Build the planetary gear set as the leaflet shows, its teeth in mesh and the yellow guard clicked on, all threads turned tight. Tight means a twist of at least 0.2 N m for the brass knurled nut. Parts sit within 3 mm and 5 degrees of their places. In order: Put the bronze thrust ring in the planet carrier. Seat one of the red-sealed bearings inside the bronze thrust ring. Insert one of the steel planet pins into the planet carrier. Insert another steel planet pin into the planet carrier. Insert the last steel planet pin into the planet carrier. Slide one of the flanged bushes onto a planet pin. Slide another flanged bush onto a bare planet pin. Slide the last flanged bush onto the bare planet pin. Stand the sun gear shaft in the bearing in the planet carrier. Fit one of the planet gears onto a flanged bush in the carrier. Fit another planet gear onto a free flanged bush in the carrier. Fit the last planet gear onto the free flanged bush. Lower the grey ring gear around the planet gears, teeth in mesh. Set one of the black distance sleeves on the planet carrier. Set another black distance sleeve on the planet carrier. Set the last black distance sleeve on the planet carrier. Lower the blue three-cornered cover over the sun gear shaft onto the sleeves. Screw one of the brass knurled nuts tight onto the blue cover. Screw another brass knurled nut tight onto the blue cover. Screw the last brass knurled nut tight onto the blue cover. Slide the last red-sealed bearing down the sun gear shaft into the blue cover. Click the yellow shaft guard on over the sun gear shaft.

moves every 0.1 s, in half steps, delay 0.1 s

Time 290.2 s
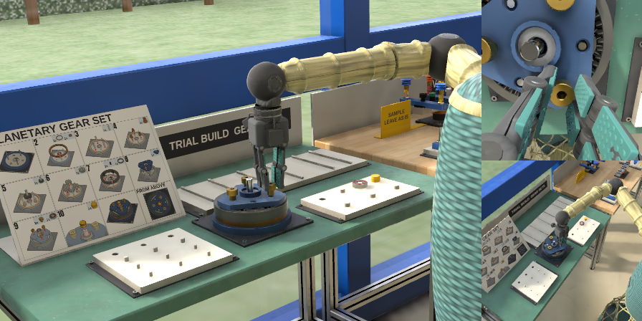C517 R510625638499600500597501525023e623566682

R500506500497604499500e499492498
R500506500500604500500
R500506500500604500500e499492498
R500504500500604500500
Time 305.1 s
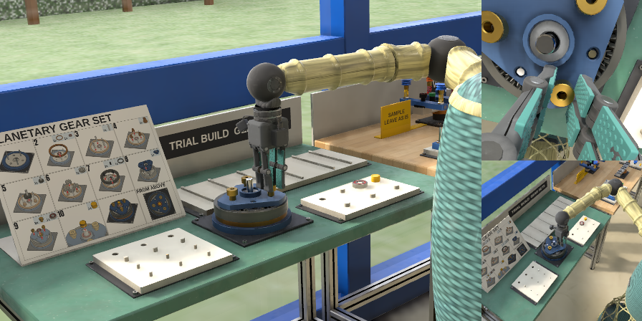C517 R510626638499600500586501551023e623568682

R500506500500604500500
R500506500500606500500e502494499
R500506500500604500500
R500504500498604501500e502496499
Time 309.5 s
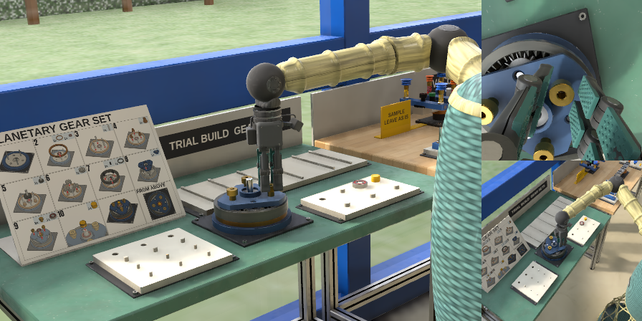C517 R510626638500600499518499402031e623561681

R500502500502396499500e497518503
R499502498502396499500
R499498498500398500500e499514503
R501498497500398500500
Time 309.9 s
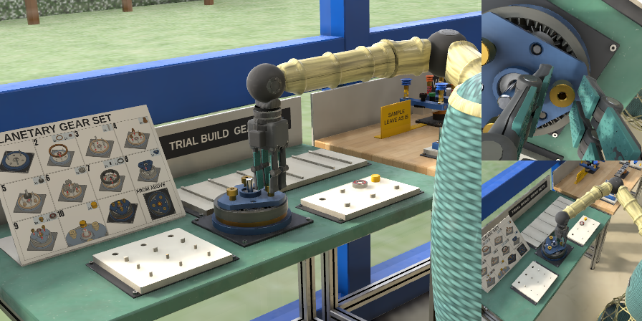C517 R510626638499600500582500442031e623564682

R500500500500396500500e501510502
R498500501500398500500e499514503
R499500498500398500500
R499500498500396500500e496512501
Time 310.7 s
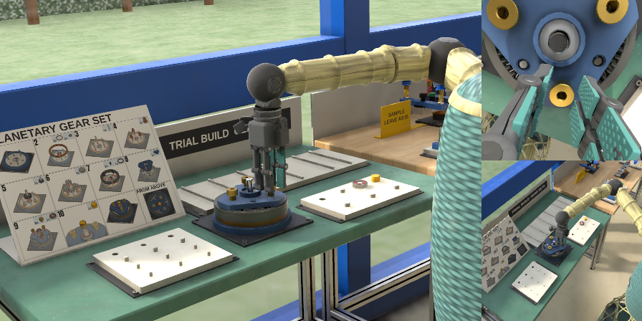C517 R511626638499600499560501580031e623569683

R499500498500408500500
R500500500500424500500e501512502
R500498500500452500500
R499500498500480500500
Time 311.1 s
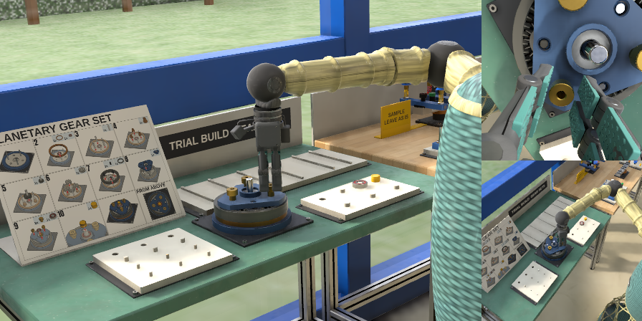C517 R511626638500600500501500600031e622571683

hold
R499500498500500500482
hold
hold
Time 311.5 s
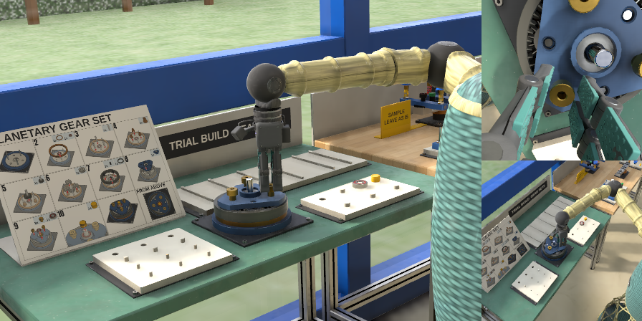C517 R510626638500600500497500600024e622571683

hold
hold
R500502500500512500500
R500506500500528500500
R499508498500556500500e500500500
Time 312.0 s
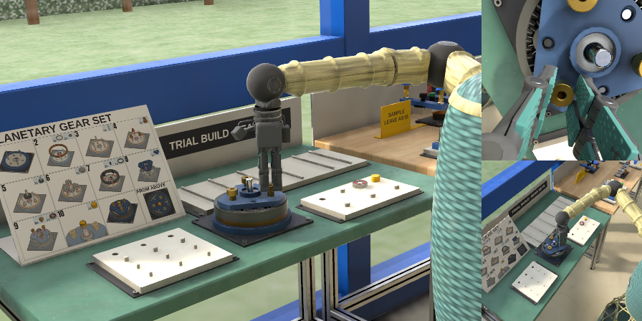C517 R510626638500600500500500600023e622571683

R499508498500584500500
R499508498500598500500e504496501
R500508500500604500500e504498501
R500508500500604500500e504496501
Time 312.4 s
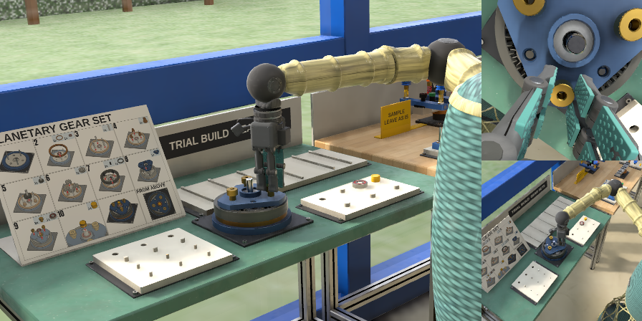C517 R510626638499600500552500585023e622570683

R500508500500604500500e502492499
R500508500498604501500e499492498
R500508500498604501500e504490499
R500508500500604500500e502494499
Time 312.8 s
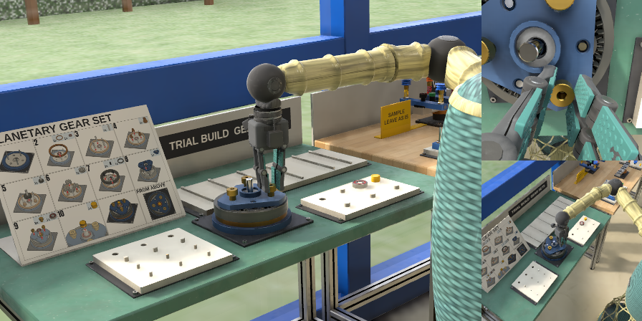C517 R510626638499600500597501525023e623568682

R500508500499604498500e497496499
R500508500499604498500e497494499
R500508500500604500500e499490498
R500508500500604500500e499492498
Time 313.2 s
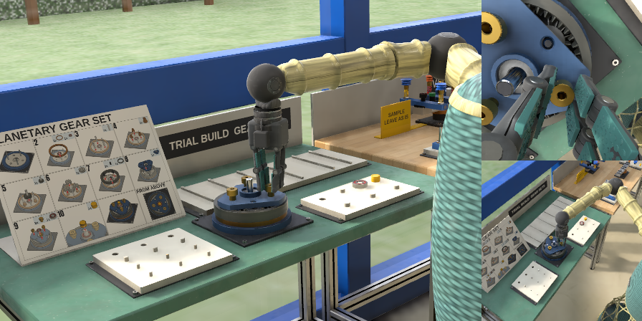C517 R510626638499600500587500450023e623566682

R500508500500604500500e499492498
R500508500500606500500e501486497
R500508500498604501500e501488497
R500508500498604501500e501490497
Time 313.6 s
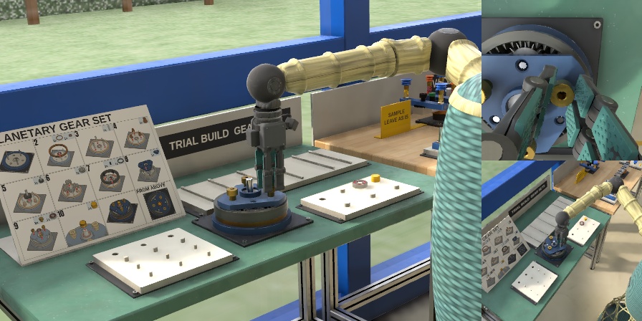C517 R510626638499600500527500404023e623563681

R500508500498606501500e499494498
R500508500499604498500e499492498
R500508500497604499500e501488497
R500508500498604501500e501488497
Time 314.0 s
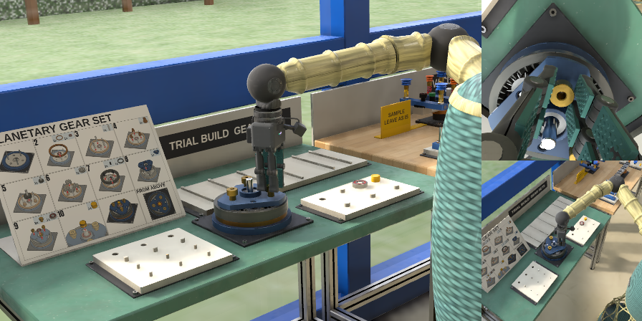C517 R510626638499600500451500413023e623560681

R500506500500604500500e499490498
R500506500500604500500
R500506500500606500500e499488496
R500504500498606501500
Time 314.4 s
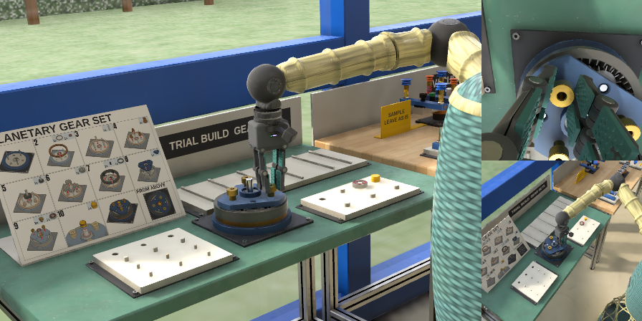C517 R510626638499600500405499470023e623557680

R500504500498606501500e499490496
R500504500500606500500
R500502500500598500500e499486496
R500502500500582500500
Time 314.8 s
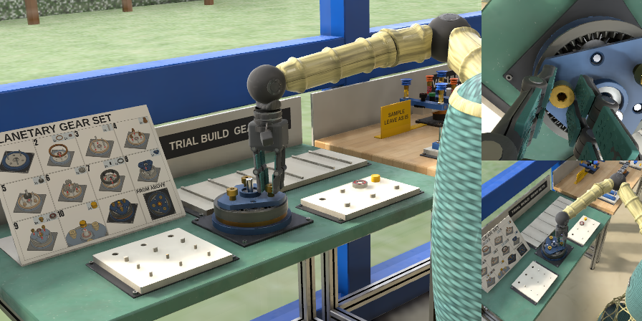C517 R510627638499600500411499546024e623554679

R500502500500560500500
R500500500500530500500
hold
hold
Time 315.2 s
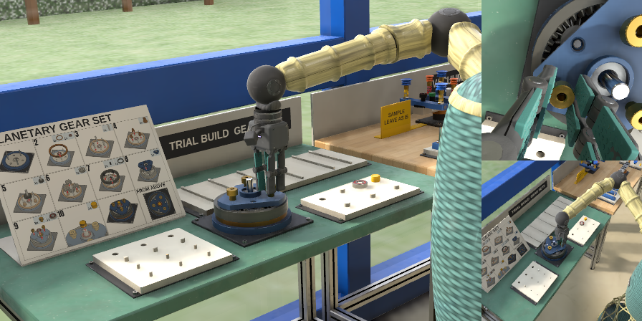C517 R510627638499600500439500579023e623551678

R500500500500500500510
hold
hold
hold
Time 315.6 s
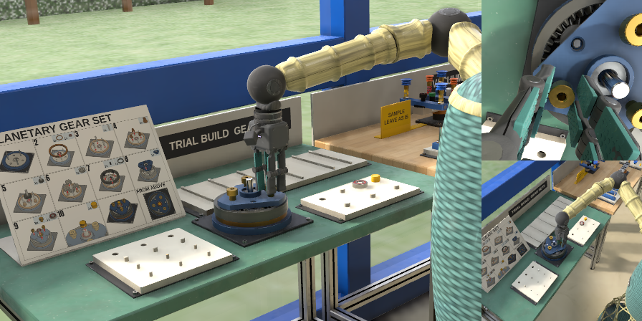C517 R511627638499600500439500579033e623551678

R499498498
R499488498e500502500
R499474498e504496499
R505458503500498500500e509488497
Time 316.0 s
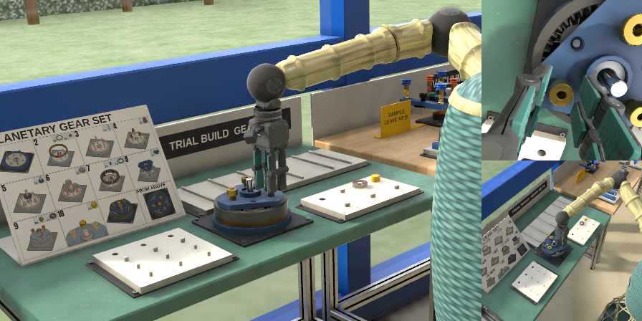C517 R510625638499600500439500579033e623551679

R513448508500496500523e520484497
R534460527500488500500e543496502
R558482546499478498500e568514509
R573502560499472498500e586528511
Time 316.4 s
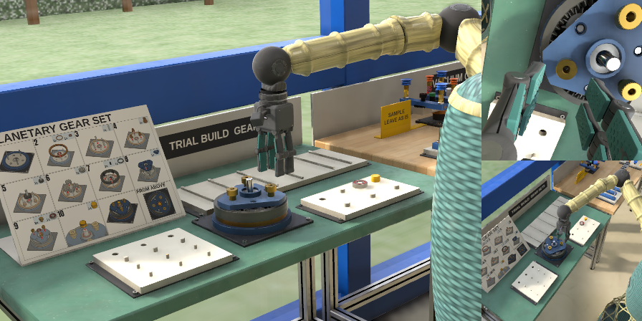C517 R516617642499600500434500575056e628549678

R576510563500472500500e592532509
R578514563502470499500e593536507
R577516561502470499500e589534502
R580522562499470498500e592538499
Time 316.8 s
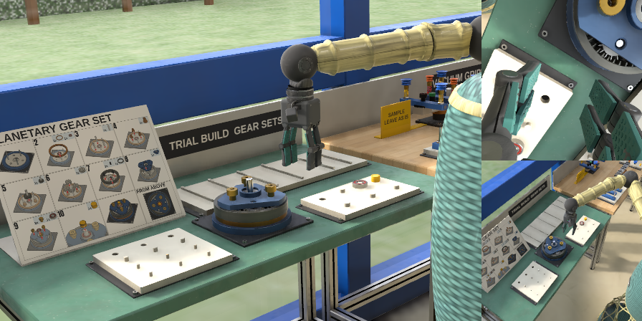C517 R532619656499600500419500559056e648556681

R580522564499470498500e589540495
R578524563502472499500e583538491
R578526563502472499500e580542488
R575526561502472499500e580544486
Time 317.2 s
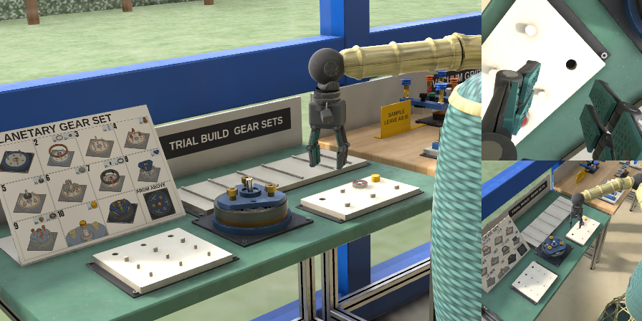C517 R550624670499600500408499539056e668565680

R575530561501472497500
R572534556501472497500
R563536551502476499500
R541530533500484500500
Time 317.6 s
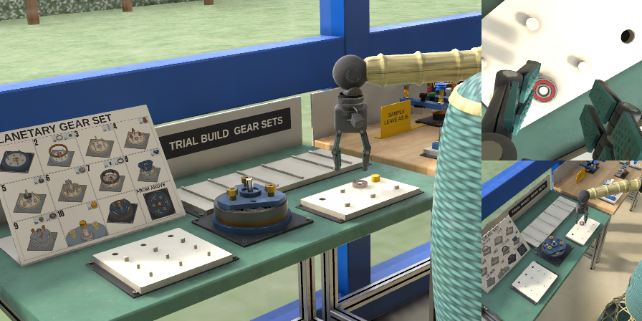C517 R566631683500600500402500519056e684574676

R521524518500492500500
R506514506
hold
hold
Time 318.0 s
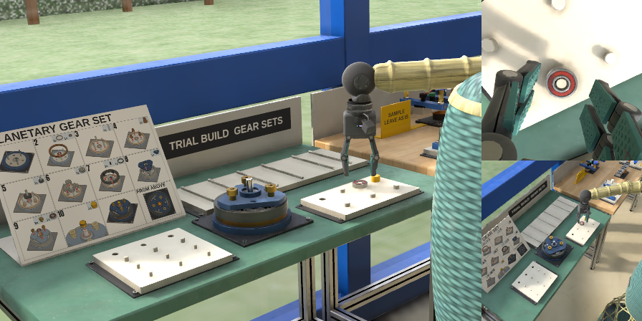C517 R570636687499600500401499514056e690577674

R499500496
hold
hold
hold
R497498497
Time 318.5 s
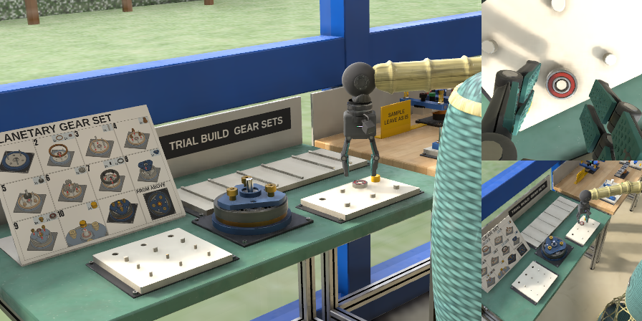C517 R570636687499600500401499514056e690577674

hold
R497498499
R500498500
hold
R502502499
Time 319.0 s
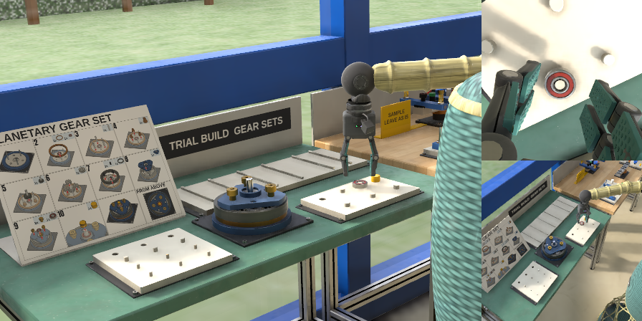C517 R570636687499600500401499514056e690577674

R500510500
R500518500
R501528502501498497500
R503530501
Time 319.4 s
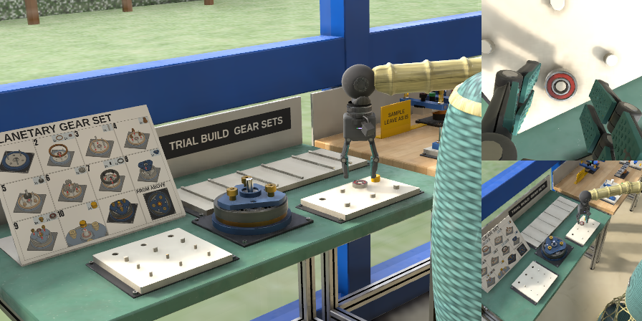C517 R570638687499600500401499514056e690577674

R500522500500500500500
R499514498
R499506498
hold
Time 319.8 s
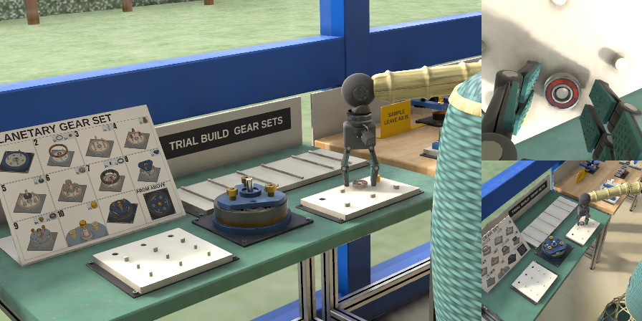C517 R570643687500600500401500513056e689578674

R500500500500500500471
hold
hold
R499498498
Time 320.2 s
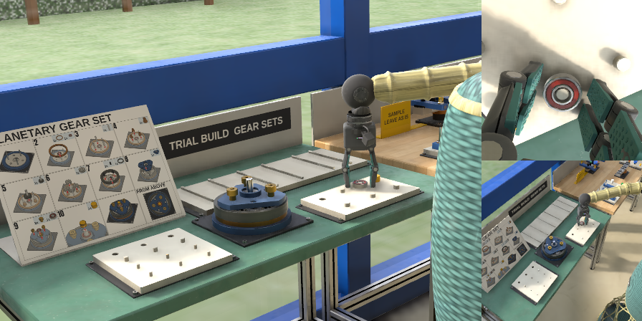C517 R570644687500600500401500513042e689578674

hold
hold
R499486498
R499474496
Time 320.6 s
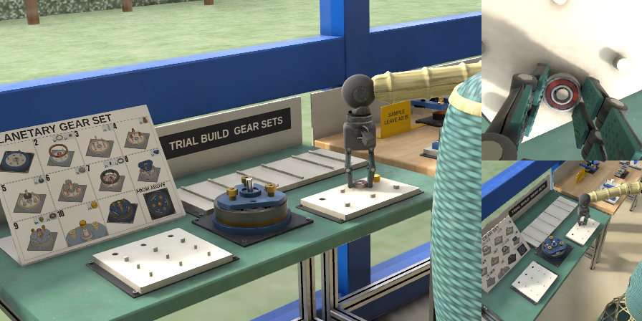C517 R570643687500600500401500513037e689578674

R489464491500496500500
R476458485500488500500
R453456472500478500500e456480515
R431456458500470500500
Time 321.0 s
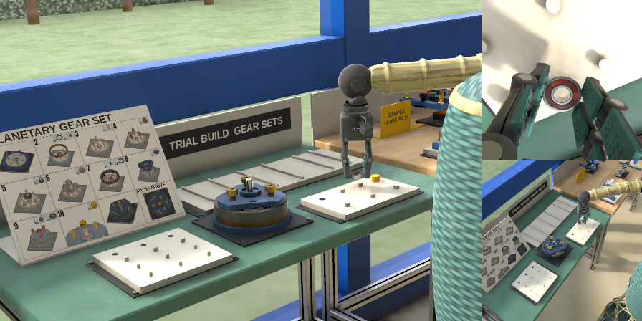C517 R567635685500600500400500507037e688576675

R423462452502466499500
R420464451500464500500
R422468450500464500500
R420470451500464500500e422470513
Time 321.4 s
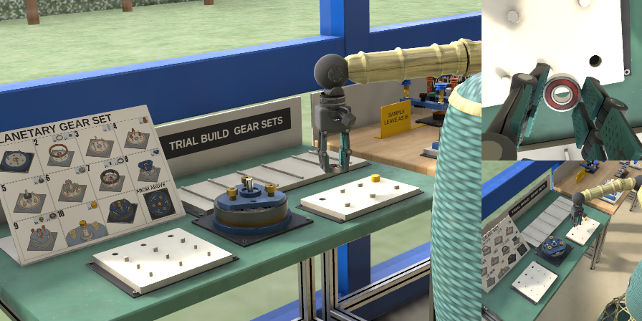C517 R550627675500600500402500481037e672568679

R420470451500464500500e417474511
R420472451498464501500e418470506
R420472449499464503500e417470503
R420474451501464502500e416474501
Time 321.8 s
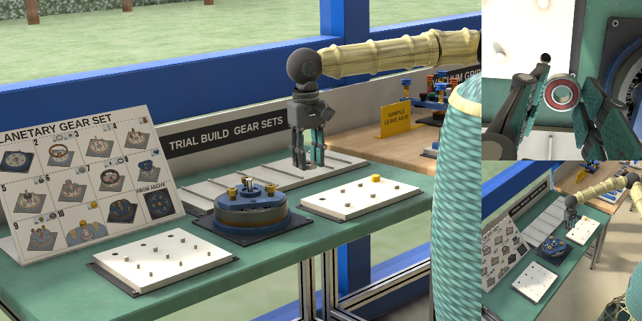C517 R533621664500600500411500455037e654561681

R422478450500464500500e417476498
R423480452500464500500e416478494
R423480452500464500500e417480492
R423484452500464500500e417484490
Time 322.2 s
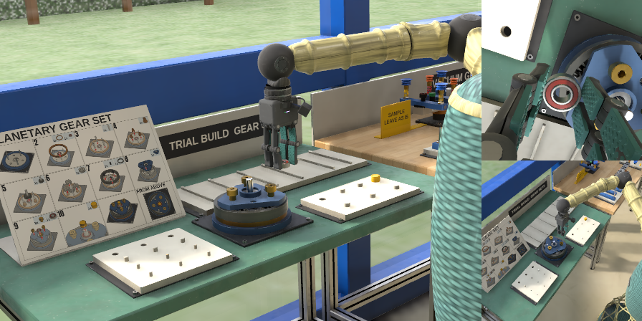C517 R516617654501600500426500433037e635556681

R425494453501466502500e420490489
R430506456501470502500e427496489
R452514470500478500500
R473518484498488501500
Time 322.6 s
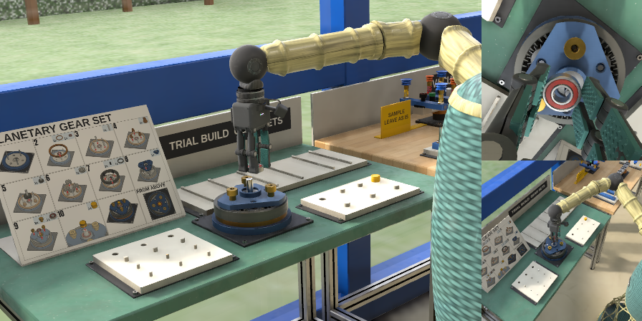C517 R500616644501600500444501417037e617553678

R492512494
R499504498501498502500
hold
hold
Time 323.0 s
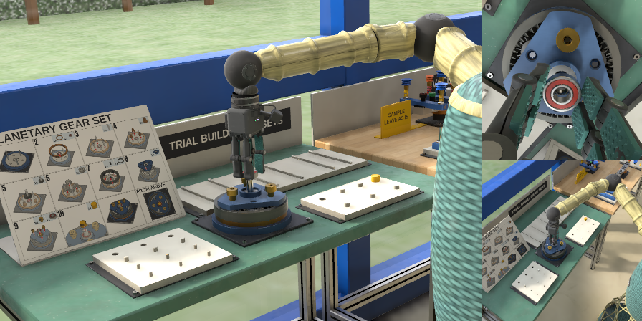C517 R498619643500600500448500415037e613554678

hold
hold
R503500501
hold
hold
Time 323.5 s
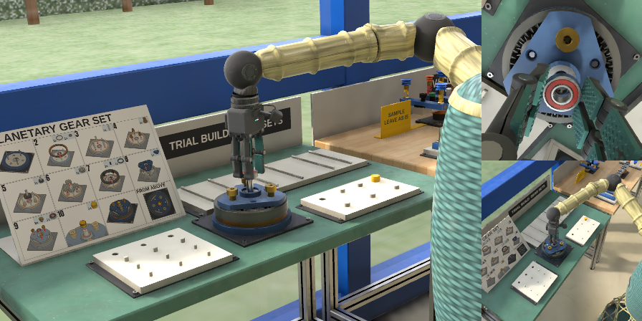C517 R498619643500600500448500415037e613554678

hold
R497502499
R497506499
R498510501
R500510500
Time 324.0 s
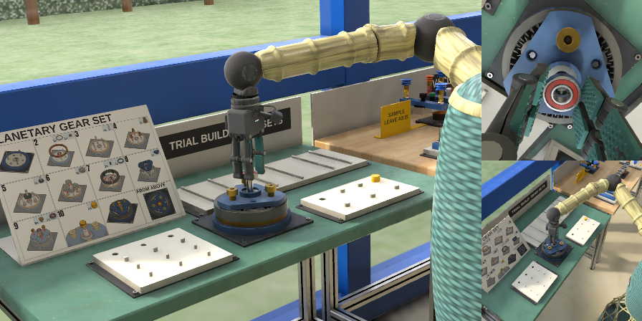C517 R498619643500600500448500415037e613554678

R500510500
R499508498
hold
hold
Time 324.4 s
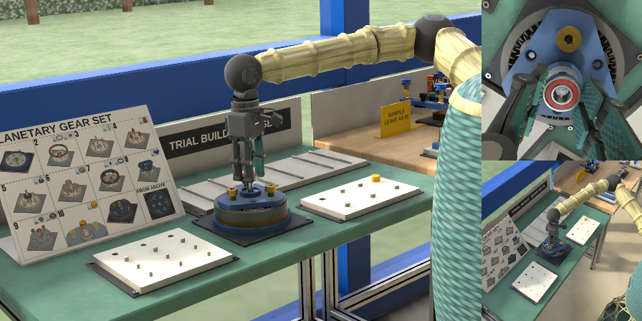C517 R498621643500600500448500415037e613554678

R502506499
hold
R502506499499500498510
R500506500499500498509
R500504500
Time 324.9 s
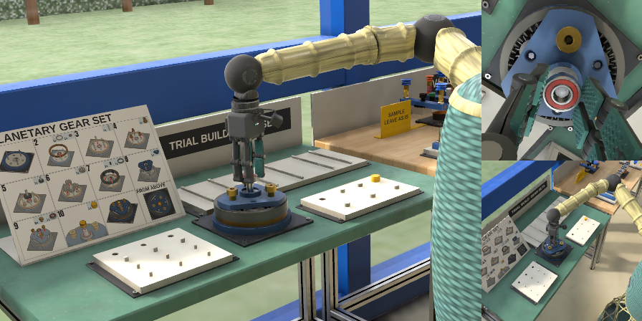C517 R498621643500600500448500415039e613554678

hold
R501496497
R499490498
R499484498e503500501
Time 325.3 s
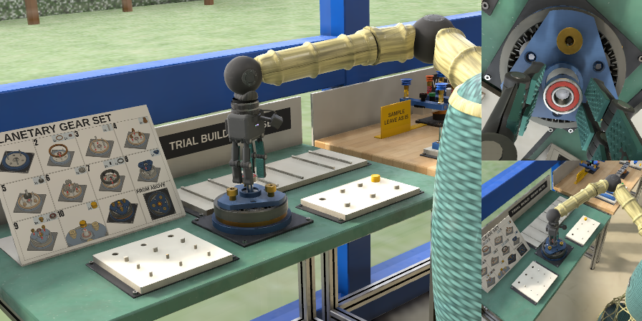C517 R498622643500600500448500415046e613554678

R499480498
R502484499500500500475
hold
R499500498
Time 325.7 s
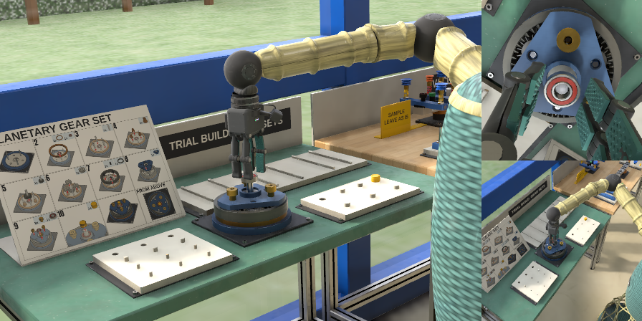C517 R499618643500600500448500415044e613554678

R497506499
R500510500
R500514500
R502520499
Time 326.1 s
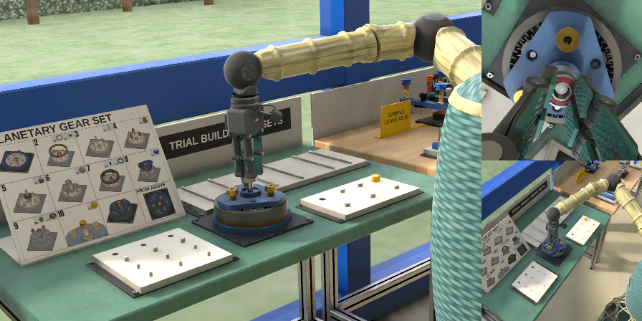C517 R498619643500600500448500415021e613554678

R500528500
R500534500
R502540499e497520505
R502544499e497524505
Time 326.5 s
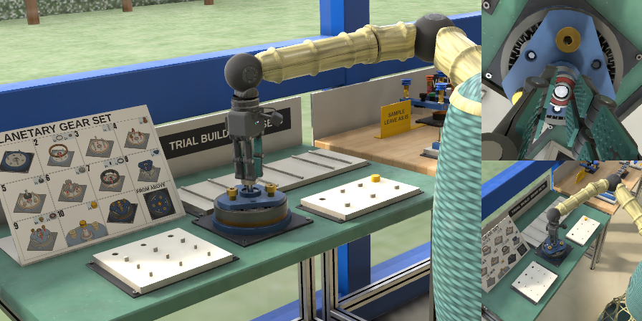C517 R498620643500600500448500415021e613554678

R502546499
R502544499
R500540500
R500538500
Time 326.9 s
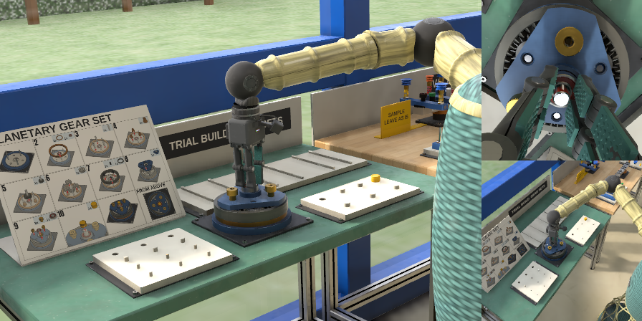C517 R498625643499600500448500415021e613557678

hold
hold
R502518499
R502502499
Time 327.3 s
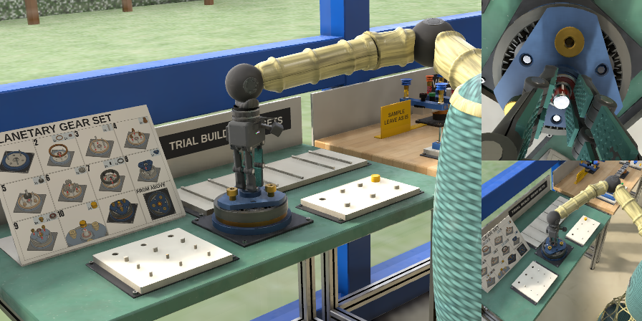C517 R498626643500600500448500415021e613557678

R502472499e504492499
R507444502e512482498
R528442516e535484503
R553462533500500500519e562494509
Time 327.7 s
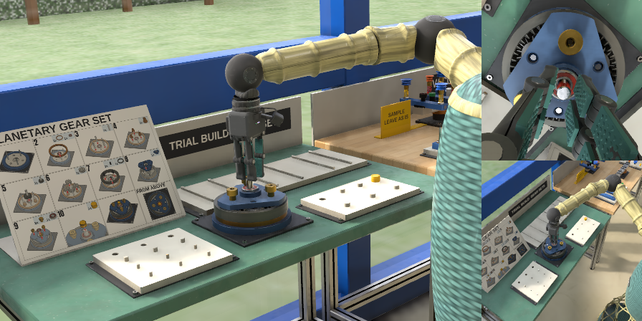C517 R500619643500600500448500415021e614555678

R575486549e585506514
R584496554e593514513
R587506553e599520511
R587510553e597526508
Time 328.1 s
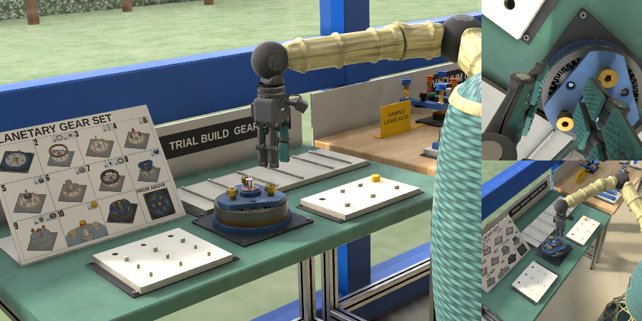C517 R516616654499600500448499415040e631556680

R590514556e601528504
R590516556e599530501
R589516557e594530496
R587516553e592532492
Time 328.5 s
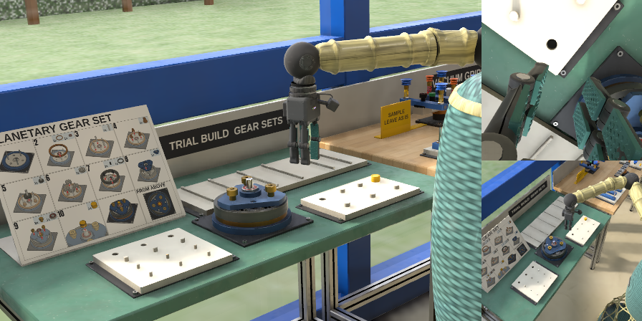C517 R535619666499600500448499415040e652562681

R585518554e589534489
R585520554e586536486
R587522553e585538482
R588522555
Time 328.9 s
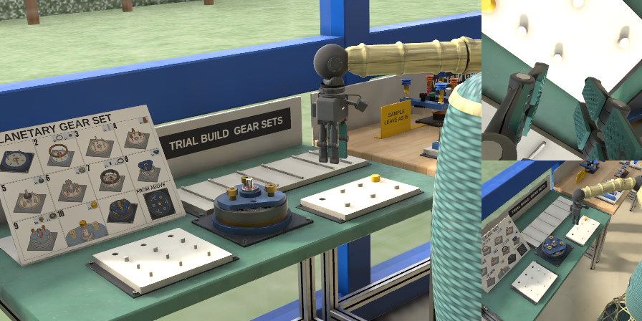C517 R554623678500600500448499415040e672569679

R585524554
R583526552
R580528549
R570530544
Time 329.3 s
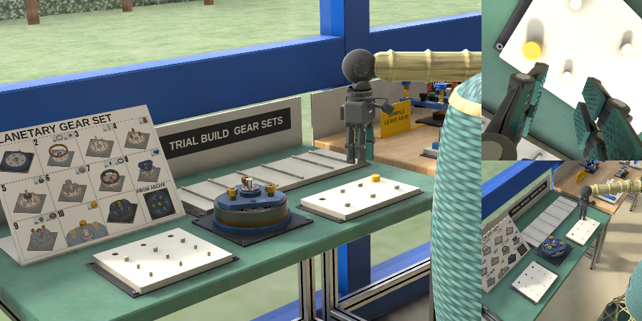C517 R573629691500600500448499415040e690577674

R547528528
R523524513
R508512504
hold
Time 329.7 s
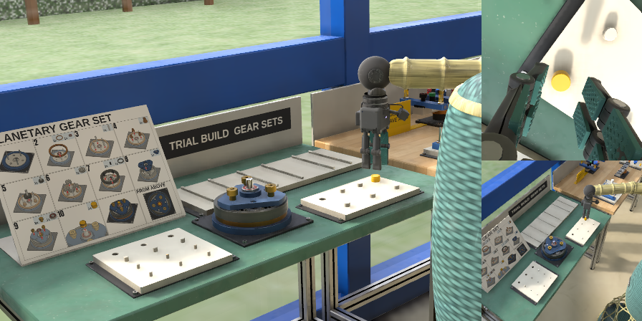C517 R582635696500600500448499415040e699582670

hold
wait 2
R497500499
hold
R497498497
